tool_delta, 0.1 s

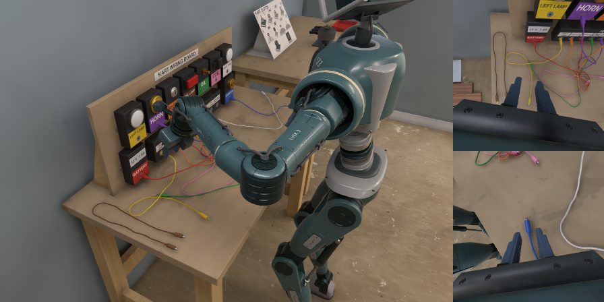R 283 834 1325, -57 74 -36, -53 1 85, 28. L -168 608 835, -36 87 34, 69 0 73, 28. Base. Camera 882, 0 59 81, 100 1 0

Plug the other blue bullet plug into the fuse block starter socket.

R501500511500500499500 L500500500 B500500500
